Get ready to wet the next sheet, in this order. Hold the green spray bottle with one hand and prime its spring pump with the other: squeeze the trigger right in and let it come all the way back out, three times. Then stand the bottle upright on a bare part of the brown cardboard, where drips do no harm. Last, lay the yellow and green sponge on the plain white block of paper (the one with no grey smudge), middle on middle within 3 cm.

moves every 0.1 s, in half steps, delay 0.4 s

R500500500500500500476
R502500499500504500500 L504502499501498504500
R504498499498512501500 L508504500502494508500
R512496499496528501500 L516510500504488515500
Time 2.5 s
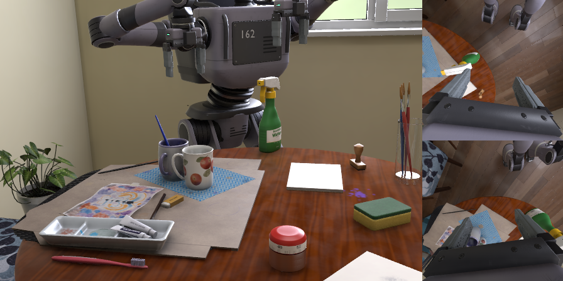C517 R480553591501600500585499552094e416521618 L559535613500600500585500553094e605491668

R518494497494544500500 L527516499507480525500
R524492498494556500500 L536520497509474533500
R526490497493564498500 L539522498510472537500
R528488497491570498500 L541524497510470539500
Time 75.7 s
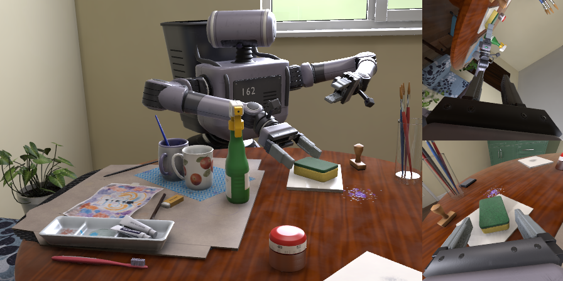C517 R557601532558539428422500437094e457566592 L593574616436503424532410470040e655566725

R463424549524498519500e478448527
R467432546523498517500e487460522
R475450531516500512500e493472514
R487470520511500510500e500484506
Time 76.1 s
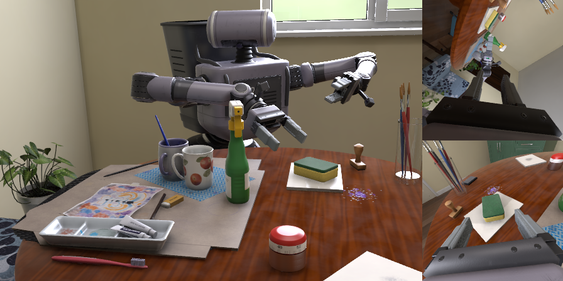C517 R549591542555547431422500438094e448559596 L593574616436503424532410470040e655566725

R494486508e503490503
R499494502
hold
hold
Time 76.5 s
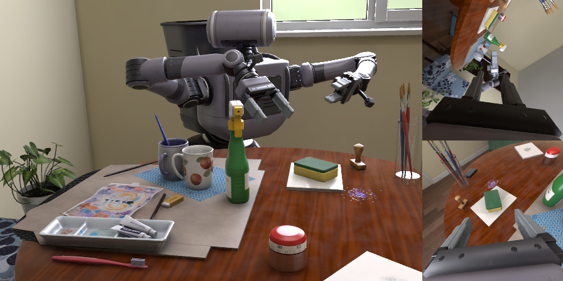C517 R542577551549562439422500437094e445551601 L593574616436503424532410470040e655566725

hold
hold
hold
hold
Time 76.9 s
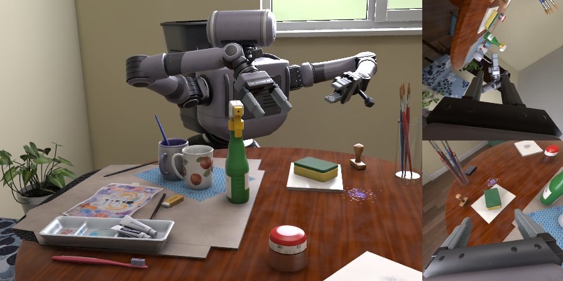C517 R541575552548564440422500437094e445550601 L593574616436503424532410470040e655566725

hold
hold
hold
hold
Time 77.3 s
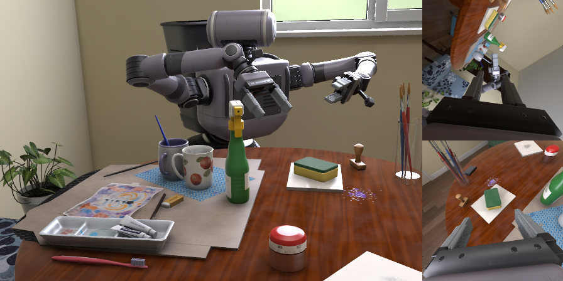C517 R541575552548564440422500437094e445550601 L593574616436503424532410470040e655566725

hold
hold
hold
hold
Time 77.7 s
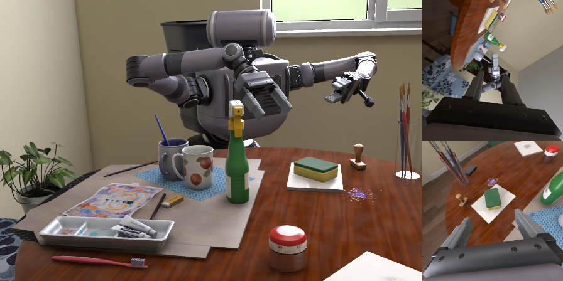C517 R541575552548564440422500437094e445550601 L593574616436503424532410470040e655566725

done
